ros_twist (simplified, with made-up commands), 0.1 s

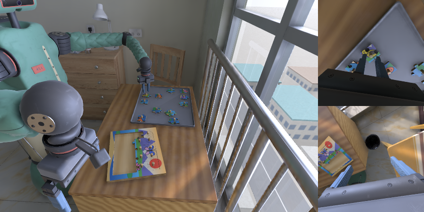R 828 -595 325, 0 0 -100, 0 -100 0, 110. L 669 310 52, 0 0 -100, 73 68 0, 26. Base. Camera 1052 -780 702, -21 80 -56, 96 26 2

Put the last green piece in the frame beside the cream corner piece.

right_twist: {linear: {x: 0.000, y: 0.000, z: 0.000}, angular: {x: 0.00, y: 0.00, z: 0.00}}
right_gripper: {position: 0.110}
left_twist: {linear: {x: 0.001, y: -0.002, z: -0.055}, angular: {x: 0.00, y: 0.00, z: 0.00}}
left_gripper: {position: 0.026}
cmd_vel: {linear: {x: 0.000, y: 0.000}, angular: {z: 0.00}}
